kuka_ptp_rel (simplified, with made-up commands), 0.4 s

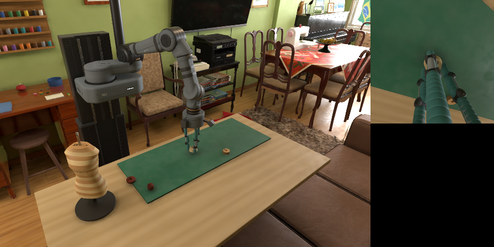R joints -79 61 63 98 -6 22 120, 451 275 838, 0 0 -100, -96 29 0, 36. Torso joints 865. Base. Camera 1221 -324 1526, -71 51 -49, 58 81 -1

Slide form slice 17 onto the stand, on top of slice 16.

PTP_REL {A1 -1.33, A2 1.57, A3 -4.00, A4 0.67, A5 -1.00, A6 3.92, A7 -1.27}
GRIP(27.7)
SET_torso({t1 -0.9})
